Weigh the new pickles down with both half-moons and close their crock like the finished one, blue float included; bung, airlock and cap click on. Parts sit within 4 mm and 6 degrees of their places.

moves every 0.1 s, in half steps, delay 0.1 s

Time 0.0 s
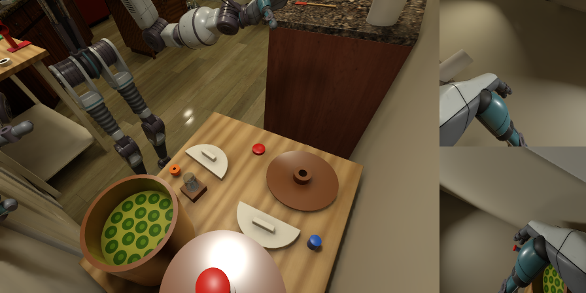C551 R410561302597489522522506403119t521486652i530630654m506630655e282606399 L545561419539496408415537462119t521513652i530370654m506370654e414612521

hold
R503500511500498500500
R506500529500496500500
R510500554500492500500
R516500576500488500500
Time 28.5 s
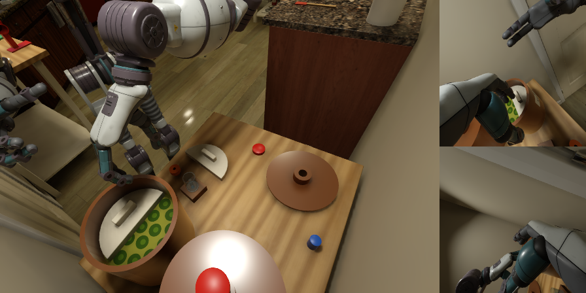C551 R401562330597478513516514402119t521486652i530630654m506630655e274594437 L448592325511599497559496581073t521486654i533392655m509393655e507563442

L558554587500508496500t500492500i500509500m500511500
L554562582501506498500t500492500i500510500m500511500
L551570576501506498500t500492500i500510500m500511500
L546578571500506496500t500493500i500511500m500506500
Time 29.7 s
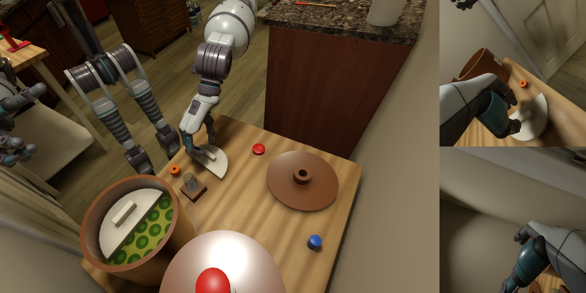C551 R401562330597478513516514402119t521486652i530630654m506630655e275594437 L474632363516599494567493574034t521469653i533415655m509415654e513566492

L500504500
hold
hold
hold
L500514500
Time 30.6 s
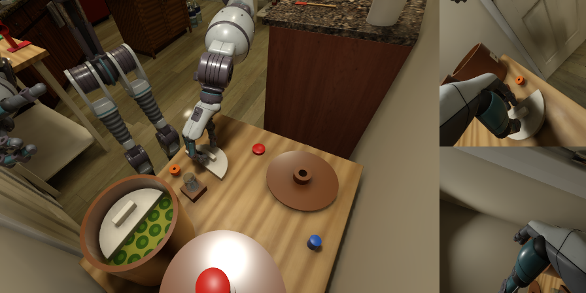C551 R401562330597478513516514402119t521486652i530630654m506630655e275594437 L475639364516599495567493574029t522467653i533418655m509417654e512568492

L499522502t500497500i500505500m500505500
L500512500t500497500i500505500m500505500
Lt500497500i500505500m500505500
Lt500497500i500505500m500505500
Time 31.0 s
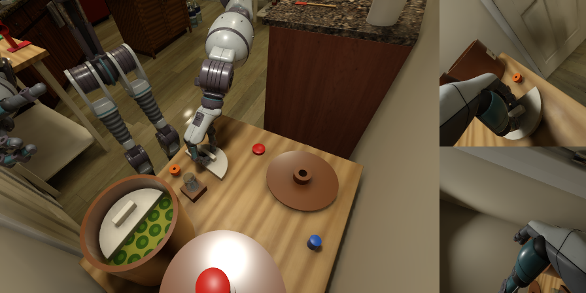C551 R401562330597478513516514402119t521486652i530630654m506630655e275594437 L475643364516599495567493574020t522464653i533424655m509423654e511570493

Lt500496500i500505500m501500500
Li500500499m500499500
Lt499496500i500499499
Lt500494498i499506498m499505498
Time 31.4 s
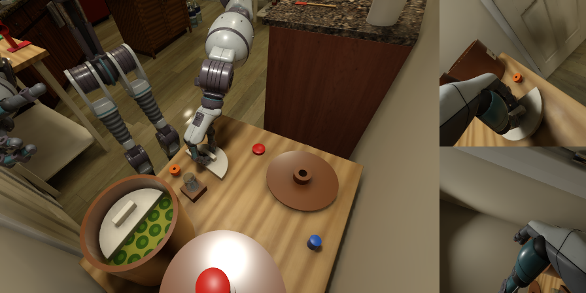C551 R401562330597478513516514402119t521486652i530630654m506630655e275594437 L475643364516599495567493574015t522461653i534426655m509424655e511570492

Lt501484495i498512497m499510496
Lt503474490i497517495m499515494
Lt503473489
Lt503472489i498516494
hold
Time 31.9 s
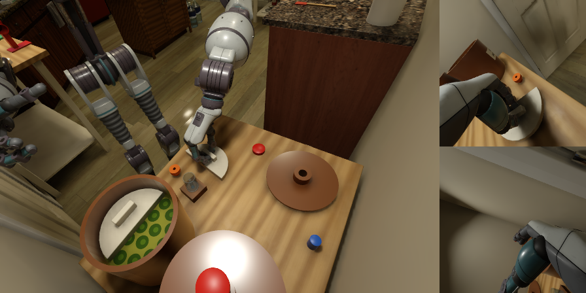C551 R401562330597478513516514402119t521486652i530630654m506630655e275594437 L475643364516599495567493574010t521459653i533428654m509428654e511570493

hold
hold
hold
L498494499
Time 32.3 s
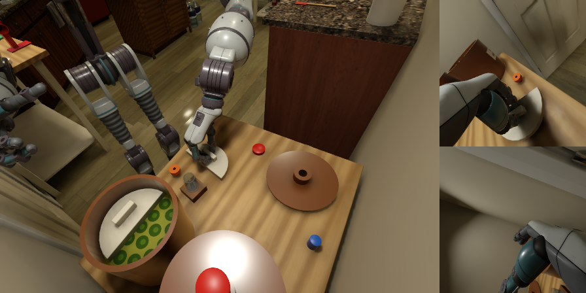C551 R401562330597478513516514402119t521486652i530630654m506630655e275594437 L475643364516599494567493574010t522459653i534429654m509428654e511570493

L498486499
L500472500
L500462500
L500458500
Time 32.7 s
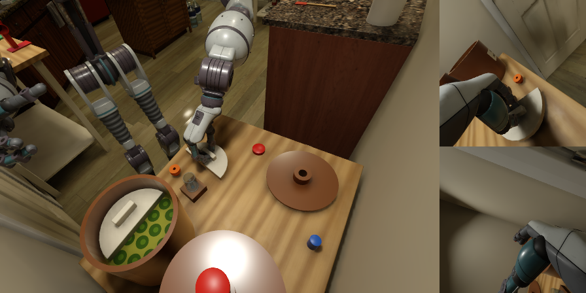C551 R401562330597478513516514402119t521486652i530630654m506630655e275594437 L475641364516599495567493574010t521459653i535429654m509427654e511569493

L497466501
L500478500
L500490500
hold
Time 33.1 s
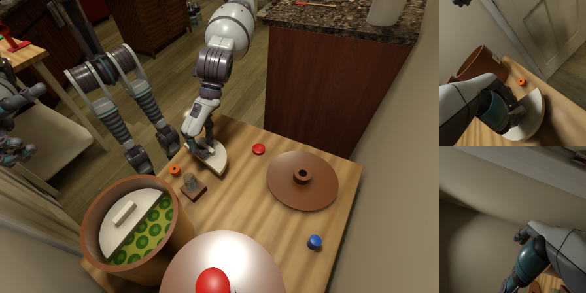C551 R401562330597478513516514402119t521486652i530630654m506630655e275594437 L474635364516599494567493574010t521458653i535429654m509427654e513567493

hold
L497480494500504500500e510490492
L494458487500508500500e514484480
L489434471500516500500t504472489m499513493e518478462
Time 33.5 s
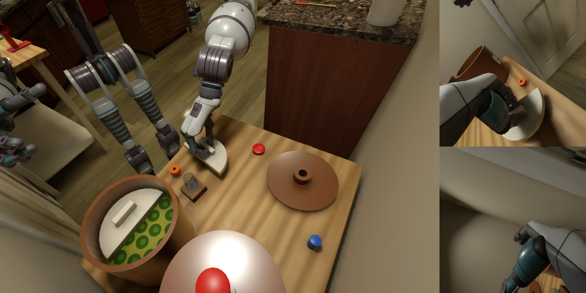C551 R401562330597478513516514402119t521486652i530630654m506630655e275594437 L474634364516599494568493573010t521458653i535429654m509427654e513567492

L486420457500522500500e520476442
L481410445500528500500
L478406443502530501500
L479402441500532500500
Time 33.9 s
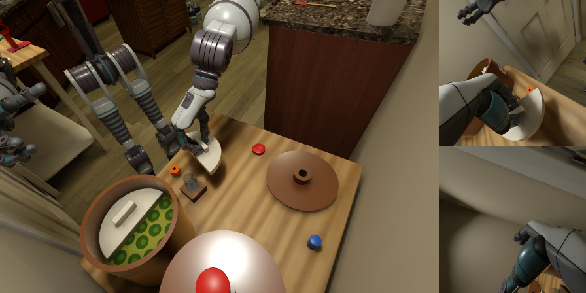C551 R401562330597478513516514402119t521486652i530630654m506630655e275594437 L472621357515598492576493565010t522458653i535429654m509427654e517562482

L479402441500532500500
L478408439502534501500
L478414434501536503500
L476430430499536502500
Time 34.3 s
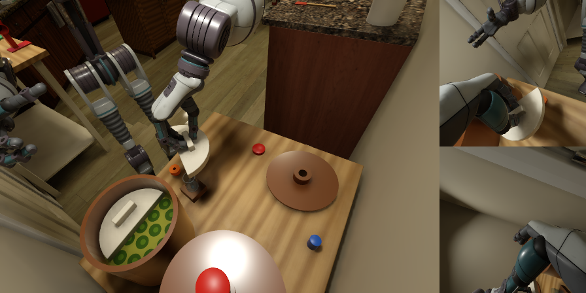C551 R401562330597478513516514402119t521486652i530630654m506630655e275594437 L467599343513599489590493543010t522458653i535429654m509427654e519556463

L474450429500536500500
L474468429500538500500
L476480430500538500500
L476486430500538500500
